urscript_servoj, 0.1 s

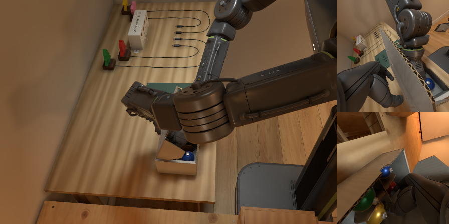R joints 49 10 -103 70 13 -32 9, 482 58 61, 51 -20 -84, 13 98 -16, 12, tips 12 22 104, 13 57 105, 5 37 62, -8 34 55, -18 33 50. L joints 84 22 -122 71 121 -43 -51, 518 88 187, -12 25 -96, -6 96 26, 25, tips 12 -13 104, 12 -66 105, 5 -37 62, -8 -34 56, -18 -33 50. Torso joints 934. Base. Camera 344 646 983, 15 -61 -78, -99 -12 -10
servoj([0.8567, 0.1675, -1.7976, 1.2148, 0.2299, -0.5641, 0.1486]) # right
rq_move(217) # right
set_thumb([0.012, 0.022, 0.104]) # right
set_index([0.013, 0.057, 0.105]) # right
set_middle([0.005, 0.037, 0.062]) # right
set_ring([-0.008, 0.034, 0.055]) # right
set_little([-0.018, 0.033, 0.050]) # right
servoj([1.4591, 0.3771, -2.1346, 1.2329, 2.1186, -0.7546, -0.8977]) # left
rq_move(174) # left
set_thumb([0.012, -0.013, 0.104]) # left
set_index([0.012, -0.066, 0.105]) # left
set_middle([0.005, -0.037, 0.062]) # left
set_ring([-0.008, -0.034, 0.056]) # left
set_little([-0.018, -0.033, 0.050]) # left
set_torso([0.934])
set_base([0.000, 0.000, 0.0000])

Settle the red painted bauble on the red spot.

servoj([0.8590, 0.1574, -1.7981, 1.2055, 0.2368, -0.5647, 0.1455]) # right
set_thumb([0.012, 0.022, 0.105]) # right
set_index([0.013, 0.056, 0.105]) # right
set_little([-0.018, 0.033, 0.049]) # right
rq_move(175) # left
set_middle([0.005, -0.037, 0.063]) # left
set_little([-0.018, -0.033, 0.049]) # left
set_base([0.000, 0.000, -0.0003])
